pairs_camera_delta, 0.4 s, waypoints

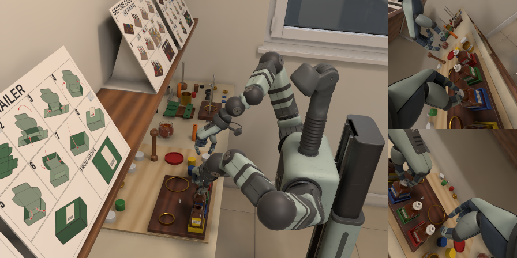R 37 83 1441, -6 86 50, -99 2 -14, 15, tips 13 20 104, 13 58 105, 5 37 62, -8 34 55. L 24 201 1345, -13 85 52, 37 53 -77, 3, tips 12 -27 104, 15 -48 106, 5 -38 53, -8 -36 47. Base. Camera 977, 6 -86 -51

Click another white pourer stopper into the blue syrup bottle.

R: position x=+1 y=+0 z=-1 rotation rx=+0.0 ry=+0.0 rz=+0.1 grip=+1 thumb thumb_x=+0 thumb_y=+0 thumb_z=+0 index index_x=+0 index_y=+0 index_z=+0 middle middle_x=+0 middle_y=+0 middle_z=+0 ring ring_x=+0 ring_y=+0 ring_z=+0 | L: position x=+1 y=-5 z=-4 rotation rx=+0.1 ry=-0.1 rz=+0.2 grip=-3 thumb thumb_x=+2 thumb_y=-14 thumb_z=-4 index index_x=+1 index_y=+14 index_z=-5 middle middle_x=+0 middle_y=+0 middle_z=+0 ring ring_x=+0 ring_y=+0 ring_z=+0 | base forward=+0 left=+0 turn_left=+0.0
